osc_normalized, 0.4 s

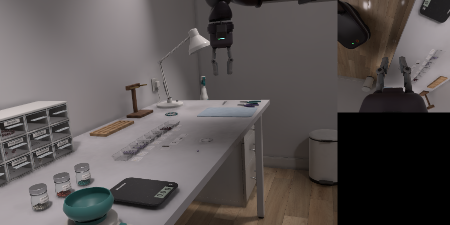R 261 664 293, 0 0 -100, 41 91 0, 24. Camera -521 1088 372, 93 -31 -20, -33 -94 -9

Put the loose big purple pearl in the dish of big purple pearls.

[0.562, -0.017, 0.000, 0.007, 0.001, -0.208, 0.31]
